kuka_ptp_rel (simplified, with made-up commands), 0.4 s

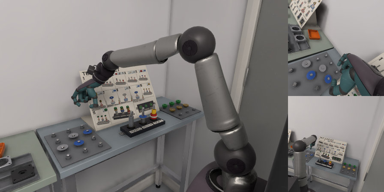R joints -20 25 -18 79 32 47 -28, 628 149 122, -7 14 -99, 93 36 -1, 29, tips 15 17 107, 16 77 108, 6 43 74, -10 40 66, -21 39 59. Torso joints 486. Base. Camera -28 547 428, 61 -73 -32, -76 -64 3

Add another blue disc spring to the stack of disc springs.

PTP_REL {A1 3.33, A2 7.82, A3 6.58, A4 0.17, A5 7.38, A6 -5.81, A7 -7.87}
GRIP(29.0)
